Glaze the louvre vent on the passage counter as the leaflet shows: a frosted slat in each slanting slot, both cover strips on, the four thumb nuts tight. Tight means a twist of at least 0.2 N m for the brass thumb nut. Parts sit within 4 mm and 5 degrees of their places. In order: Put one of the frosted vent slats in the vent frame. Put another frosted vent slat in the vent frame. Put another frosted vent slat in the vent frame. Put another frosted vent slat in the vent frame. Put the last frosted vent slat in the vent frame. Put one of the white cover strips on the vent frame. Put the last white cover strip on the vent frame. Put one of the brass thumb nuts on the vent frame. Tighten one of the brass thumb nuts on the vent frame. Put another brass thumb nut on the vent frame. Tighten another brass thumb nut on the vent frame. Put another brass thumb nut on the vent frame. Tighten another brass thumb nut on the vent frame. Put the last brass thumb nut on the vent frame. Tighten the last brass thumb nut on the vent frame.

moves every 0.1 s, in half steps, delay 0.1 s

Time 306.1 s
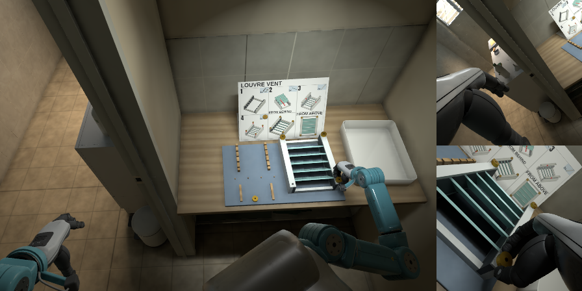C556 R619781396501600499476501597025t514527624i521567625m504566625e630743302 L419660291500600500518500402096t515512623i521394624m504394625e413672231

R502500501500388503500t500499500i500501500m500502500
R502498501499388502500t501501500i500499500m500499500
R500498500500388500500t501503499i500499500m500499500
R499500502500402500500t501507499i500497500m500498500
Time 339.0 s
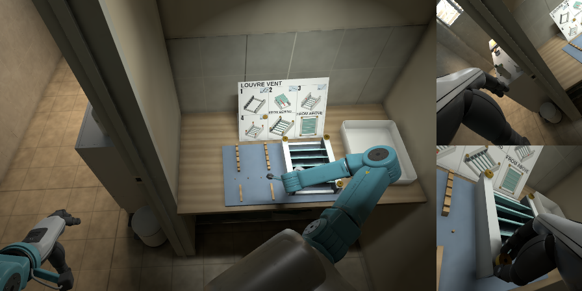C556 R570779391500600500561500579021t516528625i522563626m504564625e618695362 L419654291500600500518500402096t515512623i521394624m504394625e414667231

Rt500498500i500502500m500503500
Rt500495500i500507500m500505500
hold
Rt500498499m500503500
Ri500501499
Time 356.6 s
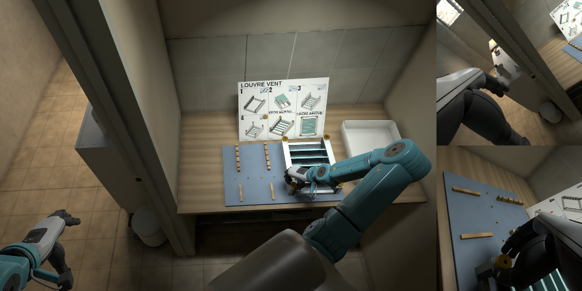C556 R570780391500600501421499561026t514524624i521564624m504567625e625677349 L419654291500600500518500402096t515512623i521394624m504394625e414667231

R503500500500432500500t501509499i500497500m500498500
R500500500500512500500t501512498i500494498m500497499
R498500499500576500500
R497498500500598500500t501510498i499494498m500497499e451432529
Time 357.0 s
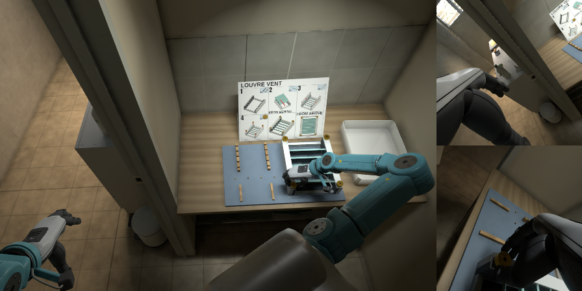C556 R571780391500600500410500544021t515529624i521564625m504565624e625677348 L419654291500600500518500402096t515512623i521394624m504394625e414667231

R496498502500600500500
R498500503500604500500t503510498
R498500503502610501500
R499500504500612500500t504511497i500495499m500499500e485540536
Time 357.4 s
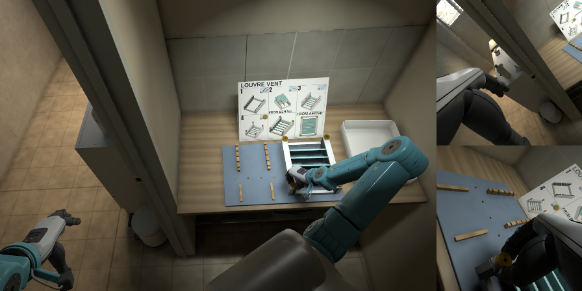C556 R570780391499600500464500593020t514528624i521563624m504563624e617673356 L419654291500600500518500402096t515512623i521394624m504394625e414667231

R500500503500612500500t503509498i500496499
R500500503500610500500t501503500i500499500
R500500500498602499500t499499500i499500500m500501500
R498500499498566499500t500499500i500501500m500502500
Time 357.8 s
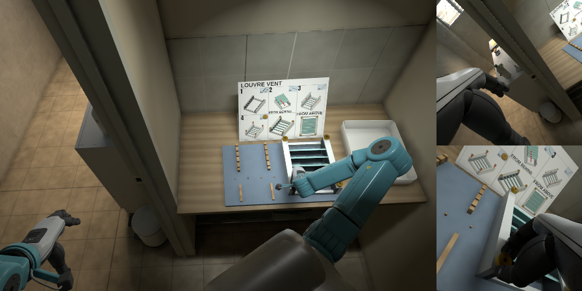C556 R571780391499600501543500590021t514528624i521563625m504562624e616689362 L419654291500600500518500402096t515512623i521394624m504394625e414667231

hold
R500500500501504498500
R500500500
R498500499500500500500
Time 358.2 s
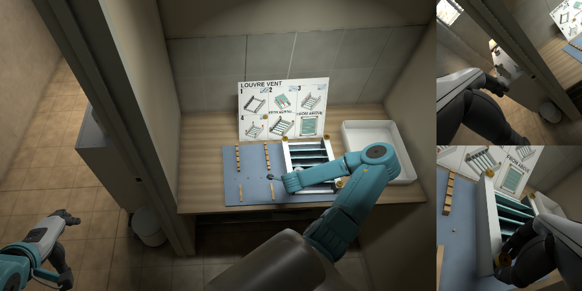C556 R571780391500600500560500580023t514527624i521565625m504564624e616693363 L419654291500600500518500402096t515512623i521394624m504394625e414667231

R497500500500492500500t500498500i499501499m500502500
R499500502500454500500
R499502502500414500500m500501500
R500500500500394500500i500501500m500501500
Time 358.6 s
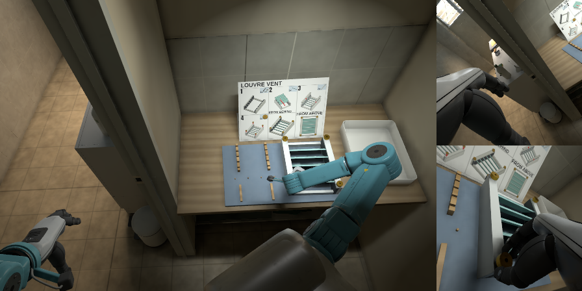C556 R570780391500600501549500587025t514526624i520565624m504566624e616689362 L419654291500600500518500402096t515512623i521394624m504394625e414667231

R498498499500388500500i501501501
R500498500499386502500
R501498498499388502500m500501501
R504498498500392500500t500501500
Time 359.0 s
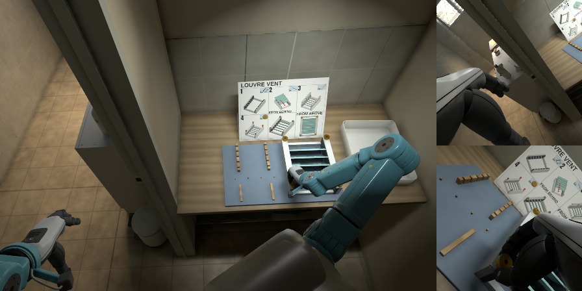C556 R570780392500600500463499593028t514524624i521567625m504567624e617671354 L419654291500600500518500402096t515512623i521394624m504394625e414667231

R504500498500394500500t501501500
R506502499498394499500t501503499
R504502501500396500500t501507499i500498500m500499500
R502500501500462500500t501510498i500495499m500498499
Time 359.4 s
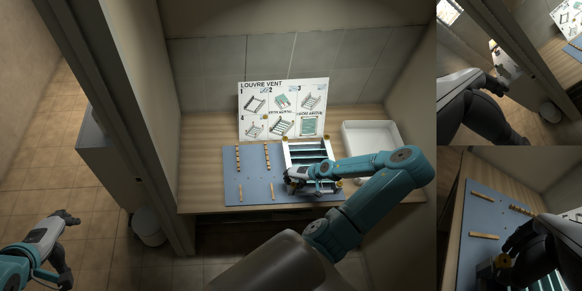C556 R570780391500600500412500548027t515525624i521567625m504568625e625678348 L419654291500600500518500402096t515512623i521394624m504394625e414667231

R499500502500548500500t501511498i500494499m500497499
R496498499500598500500t501510498i500494499m500497499
R494498501500608503500t502510498e445436537
R496500502500608503500t503511498m500498500
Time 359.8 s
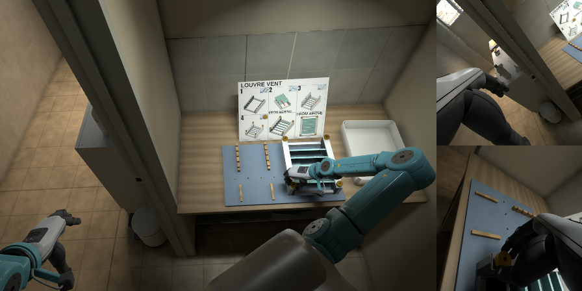C556 R570780391500600500426500568021t513528624i521564625m504564624e620672352 L419654291500600500518500402096t515512623i521394624m504394625e414667231

R498500503500612500500t504512497
R499500502500612497500
R500500503498612499500t504511498
R502500501500612500500t502504499i500498499
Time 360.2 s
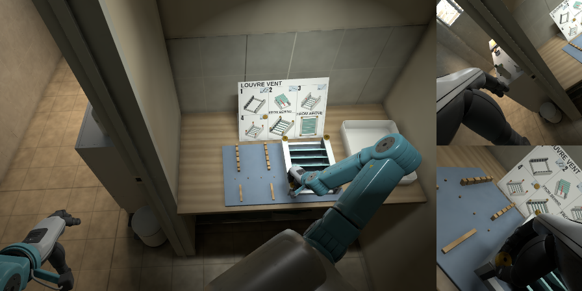C556 R570780391499600500498500600020t513529624i521564625m504563624e616677359 L419654291500600500518500402096t515512623i521394624m504394625e414667231

R502500501501610498500t500499500i500499500
R500500500500548497500t500499500i500501500m500501500
R499500502498460499500t500498500i500502500m500503500
R499500502500406500500t500498500i500503500m500504500
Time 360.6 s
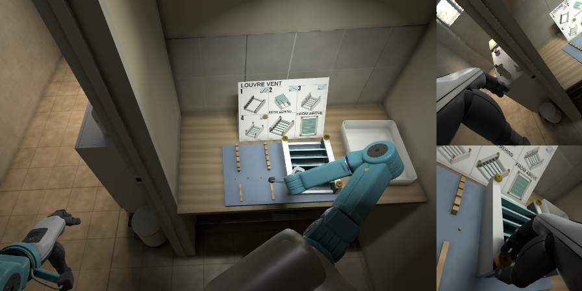C556 R570780392500600500545500589022t513527624i522564625m504563624e616685362 L419654291500600500518500402096t515512623i521394624m504394625e414667231

R501500498502390501500
R500500500502388501500t500499500m500501500
R500498497500388500500i500501500m500501500
R500498497500392500500
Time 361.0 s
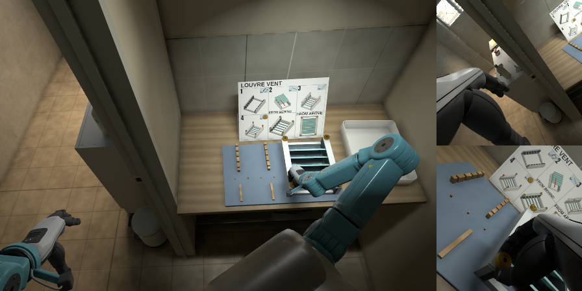C556 R570780392499600501478499598027t513525624i522567625m504567624e616673357 L419654291500600500518500402096t515512623i521394624m504394625e414667231

R502500497500400500500
R506502499498404499500t502504500i499498500m500498501
R504502501498402499500m500501501
R502500501500420500500t502503500m500500501
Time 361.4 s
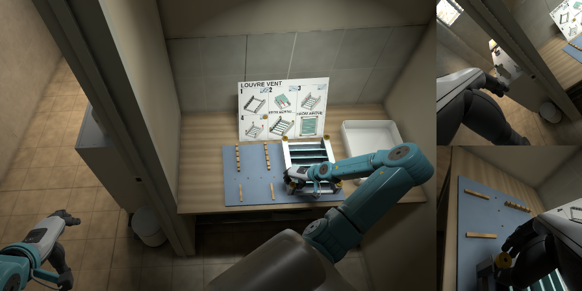C556 R570780391500600500413500549026t514526624i521567625m504567625e627680348 L419654291500600500518500402096t515512623i521394624m504394625e414667231

R500500500500494500500i500499500
R500500497498568499500t501504499i500497499m500498499
R497498498499596502500t501509498i500494499m500497499
R497498500500594503500t501511497i500493498m500496499e446446535
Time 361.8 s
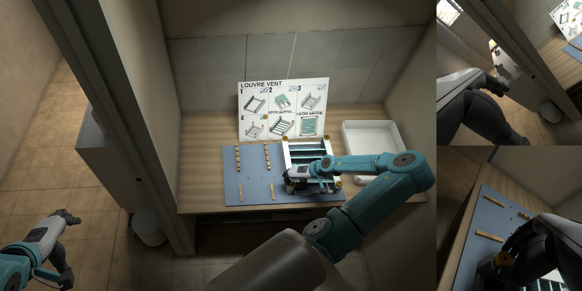C556 R570780391500600500417500556022t515529624i521566625m504566625e622674350 L419654291500600500518500402096t515512623i521394624m504394625e414667231

R498500503502596501500
R499500504500604500500t502511497i500494498m500497499
R502500504501610498500m500498500
R502500504501610498500i499495499m500499500
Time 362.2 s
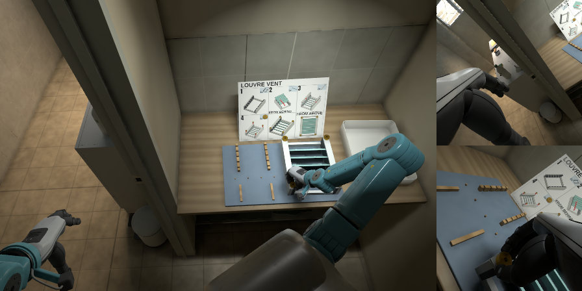C556 R570780391499600500477500597019t515530624i522564625m504564624e615673358 L419654291500600500518500402096t515512623i521394624m504394625e414667231

R502500504498610499500t501505499i499498500
R503500502498610499500t499500500i500499500
R502500501500556497500t499499500i500500499m500501500
R500502503501468498500t499499500i500501500m500502500
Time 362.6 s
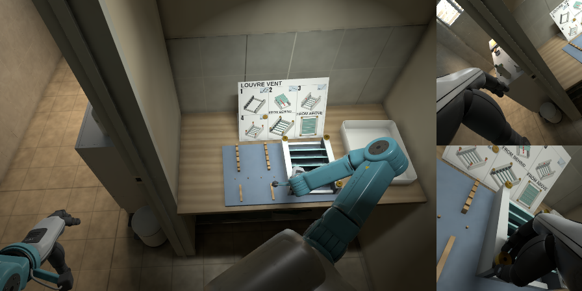C556 R570780391499600500545500589021t516529624i521565625m504563624e616687362 L419654291500600500518500402096t515512623i521394624m504394625e414667231

R499500502502408501500t500499500i500502500m500503500
R498498499502388501500i500502500
R498498499500386500500m500502500
R500500500500386500500
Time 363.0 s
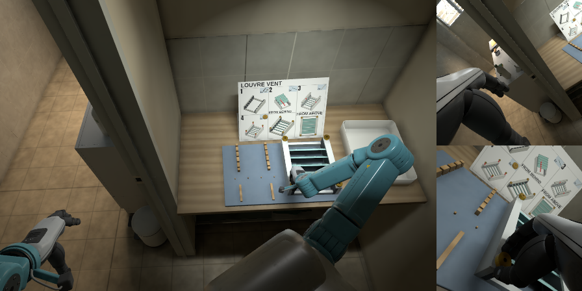C556 R570780391500600501501499600025t515526624i521566625m504566624e615676359 L419654291500600500518500402096t515512623i521394624m504394625e414667231

R501500498500392500500t499500499
R504500498500400500500t499501499
R506500499498406499500t500501500i500499501m500498501
R506502499500406497500t501503500i500501501m500501501
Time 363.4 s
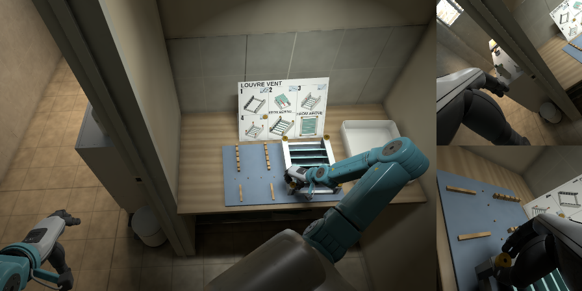C556 R570780391499600500425499566026t515526624i521567625m504567625e623675350 L419654291500600500518500402096t515512623i521394624m504394625e414667231

R502502497500408500500t501507499i500498500m500499500
R501500498500464500500t501511498i499495498m500498499
R500500500500540500500t501511498i499493498m500496499
R497498500500582500500
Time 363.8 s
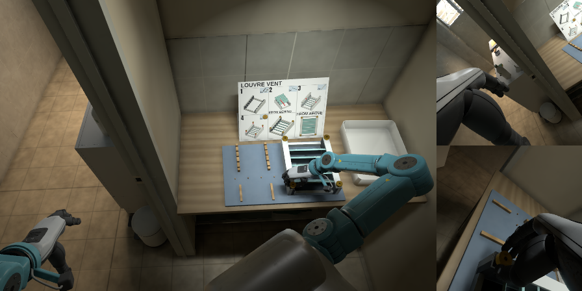C556 R570780391500600500404500528021t516530624i521566625m504566625e628684347 L419654291500600500518500402096t515512623i521394624m504394625e414667231

R496498502499590502500t501509498e452436530
R498498503499586502500t501510497i500493498m500497499
R499498504500592500500t502511497i500494499
R499498504503604500500
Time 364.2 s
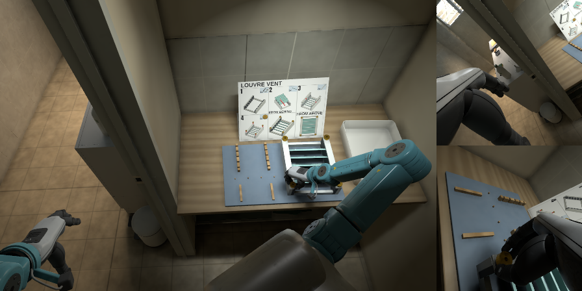C556 R570780391499600499444500583019t515530624i521564625m504564625e617671354 L419654291500600500518500402096t515512623i521394624m504394625e414667231

R500500503501610498500m500499500
R502500504500612500500t502511497i500495499
R503500502500612500500
R502500501500608497500t501509498i499496499
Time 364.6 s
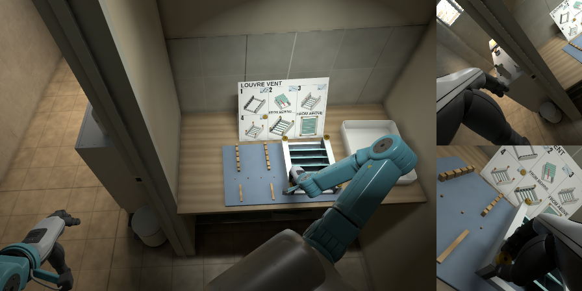C556 R570780391499600500521500598019t515530624i522564625m504563625e616683361 L419654291500600500518500402096t515512623i521394624m504394625e414667231

R502500501500574497500t501508498i499497499
R502500501498532499500t501507498m500501500
hold
Rt500506498i500497499m501500500
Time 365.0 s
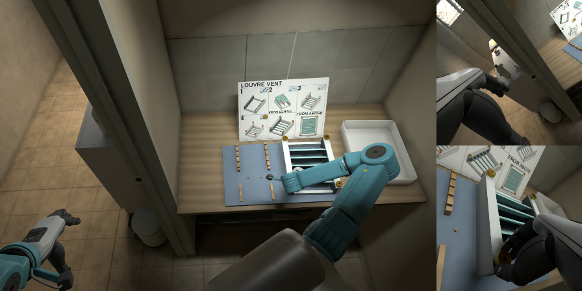C556 R570780391500600500561500579020t516530624i521565625m504563625e616694363 L419654291500600500518500402096t515512623i521394624m504394625e414667231

Rt500506499m500499500
Rt500503500i500499500
Rt500500501i500501500m499500500
Rt500499500m500502500
Rt500499499i500502500m500503500
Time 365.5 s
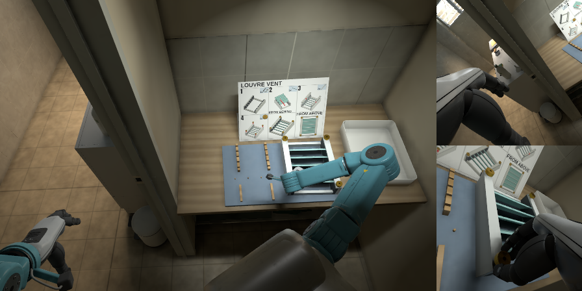C556 R570780391500600500561500579022t517528625i522566625m504563625e616694363 L419654291500600500518500402096t515512623i521394624m504394625e414667231

Rt500498499i500503500m500504500
Rt500497499i500504500m500504500
Rt499497500i500502500
Rm500502500
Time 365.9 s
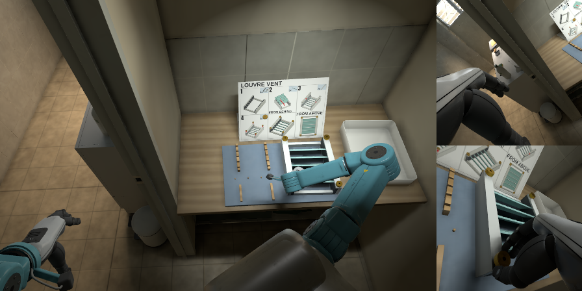C556 R570780391500600500561500580028t516526624i522569625m504568625e616693363 L419654291500600500518500402096t515512623i521394624m504394625e414667231

R497500500i499500500m500502500
R496500502500496500500t499500500i499499500m500501500
R495500504500464500500
R498500503502420501500
R500500500502394501500
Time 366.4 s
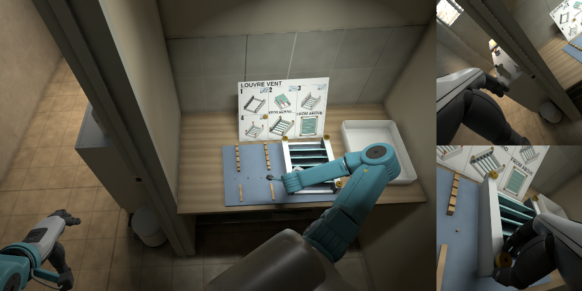C556 R569780392500600500545500589030t515524624i521569625m504569625e617686362 L419654291500600500518500402096t515512623i521394624m504394625e414667231

R500498497500388500500
R500498497500388500500
R500500497500388500500
R501500498500388500500
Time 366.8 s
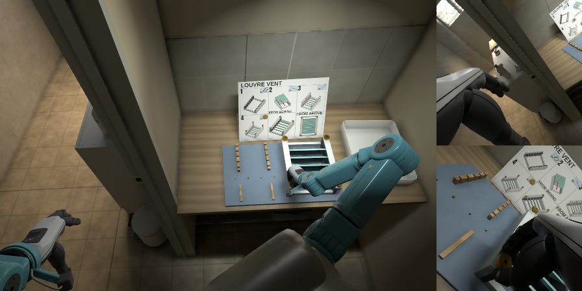C556 R569780392500600501466499594030t515524624i521569625m504569625e617672355 L419654291500600500518500402096t515512623i521394624m504394625e414667231

R504500498500390500500t500499500i500499500
R506502499498392499500t500501500i501500500m500501500
R506502499498394499500t500505499i500497499m500499500
R502500501500454500500t500509499i500495499m500498500
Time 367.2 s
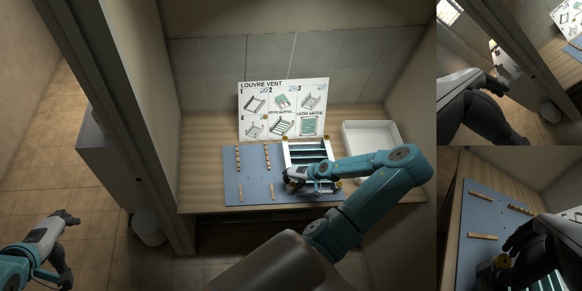C556 R570780391500600500409500541030t515524624i521568625m504570625e626681349 L419654291500600500518500402096t515512623i521394624m504394625e414667231

R499500502500540500500t500502500i500497500
R498500499499596502500t500497501i500498501m500496501
R496498499500610503500i500503501m500496501e447440534
R498498503500612500500t501503500i499500500m500501500
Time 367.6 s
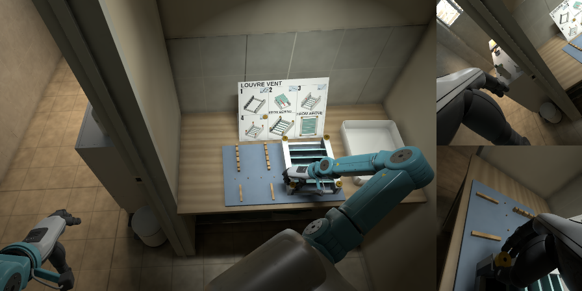C556 R569780391499600500426499567025t515525624i521565625m504567625e620673352 L419654291500600500518500402096t515512623i521394624m504394625e414667231

R500502503498614499500t501510498i500496499m500500499
R502502501500614500500t501515497i500491498m500498499
R503500500501612498500
R502500501500612497500t502511498i500496499
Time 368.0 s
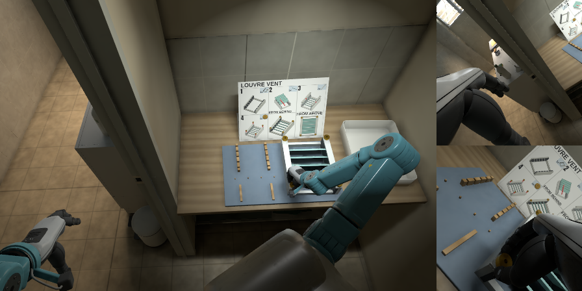C556 R569780392499600500499500600021t514528624i521562625m504565625e616678359 L419654291500600500518500402096t515512623i521394624m504394625e414667231

R502500501498608499500t501505499i500500499m500501500
R500500500500546500500t501497500i500505500m500505500
R499500502501460498500t501496500i500506500
R500500503503406500500t501495501i499506501m500504501
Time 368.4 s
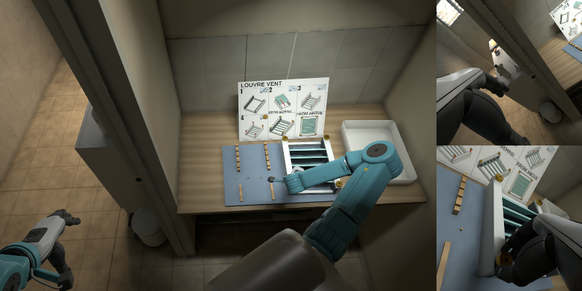C556 R569780392499600500545500589024t514528624i521565625m504567625e616686362 L419654291500600500518500402096t515512623i521394624m504394625e414667231

R497500500502390501500t501497500i500503500
R498500499500386500500t500498500
R498498499500386500500t500500499i500499500
R501498498500390500500t500501500
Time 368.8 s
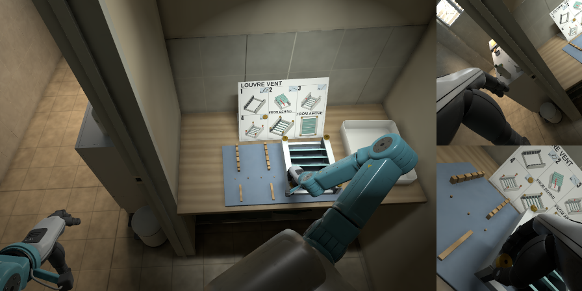C556 R569780392500600501479499598031t515524625i521569625m504569626e616673357 L419654291500600500518500402096t515512623i521394624m504394625e414667231

R502500497498394499500
R505502496498394499500t499500500i500496500m500496500
R504502498498390499500t500503499i500498499m500498499e545570478
R503500500500436500500t500508499i500495499m500496499
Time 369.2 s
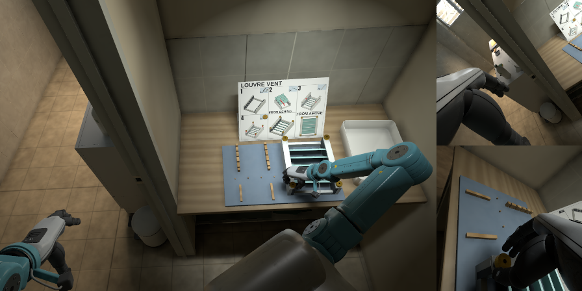C556 R570780391500600500411500545029t515524624i521567625m504568626e626681349 L419654291500600500518500402096t515512623i521394624m504394625e414667231

R499500502499524502500t501512498i500494499m500496499
R497500500499588502500t500502501i500498501m500497501
R496498499500608500500t500501500i500502500m500501500
R496500502500612500500t502505498i500499499m500500499
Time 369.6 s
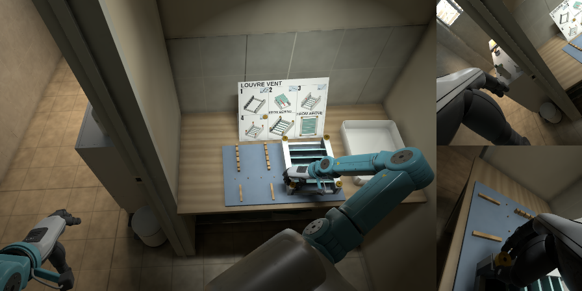C556 R570780391499600500423500564022t514527624i521564625m504564625e621673352 L419654291500600500518500402096t515512623i521394624m504394625e414667231

R498502503500614500500t502510497i500496498m500499499
R500500503500614500500t502511497
R500500500501612498500t502512498i500496500m500498500
R500500500501612498500
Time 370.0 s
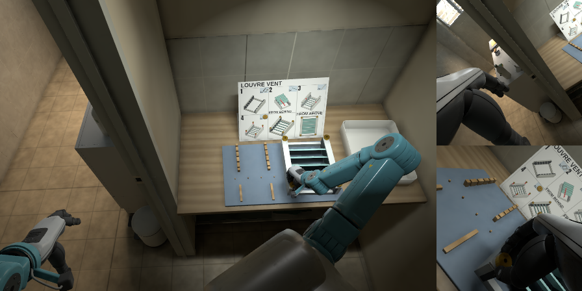C556 R569780392499600500495500600020t514528624i521563624m504564624e616677359 L419654291500600500518500402096t515512623i521394624m504394625e414667231

R502500501500612500500i499495499m500498500
R500500500498586499500t503511497i499493498m501497499
R500500500498544499500
Rt502509498i500494499
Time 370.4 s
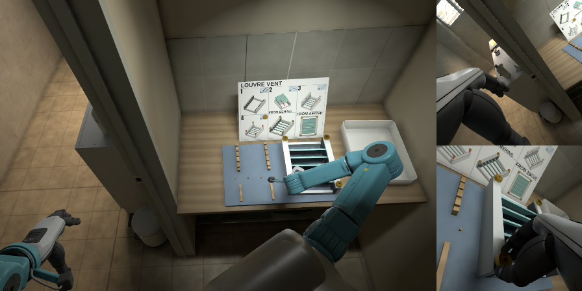C556 R570780391499600500556500583019t514529624i521563625m504563625e616692363 L419654291500600500518500402096t515512623i521394624m504394625e414667231

Ri500494498m500498500
hold
Rt501508498i499495498
Rt501507498i499496499
Rm500499500
